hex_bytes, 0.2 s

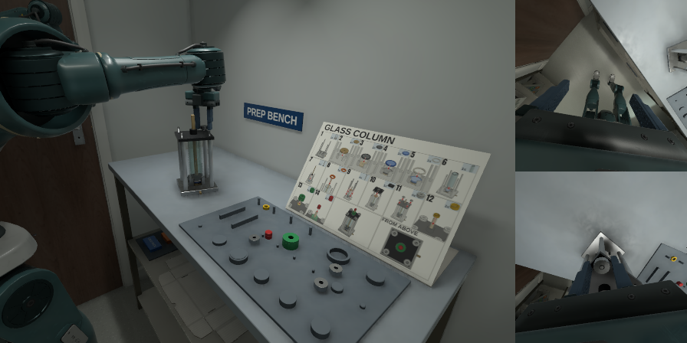R -189 194 953, 0 100 0, 96 0 -27, 36. L -614 73 873, 0 100 0, 97 0 -25, 110. Base. Camera 412, 1 36 93, 100 -3 0

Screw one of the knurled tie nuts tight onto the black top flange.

800800800800800800FFF800800800800800800000800800800
